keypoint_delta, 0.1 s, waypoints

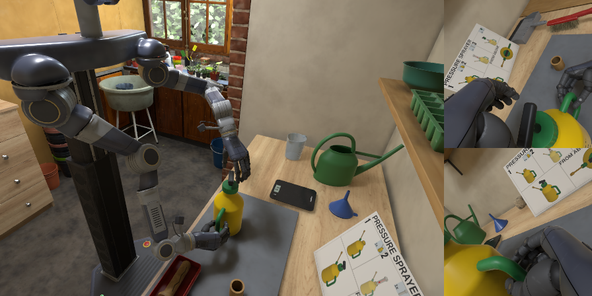R 33 730 650, 41 21 89, 91 0 -42, 18, tips 15 30 124, 21 64 125, 4 63 125, -13 64 121, -28 66 109. L 65 552 743, 0 100 1, -53 -1 85, 88, tips 15 4 124, 22 -99 125, 4 -98 125, -13 -98 121, -28 -97 106. Base. Camera 855, 3 51 86, 100 -5 0

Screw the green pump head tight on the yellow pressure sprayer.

R500499500505502498496502502t500500500i500500500m500499499r500500500l500500500 L501520500487500457513500543t500488500i499513500m500512500r500513500l500512503 B501501500
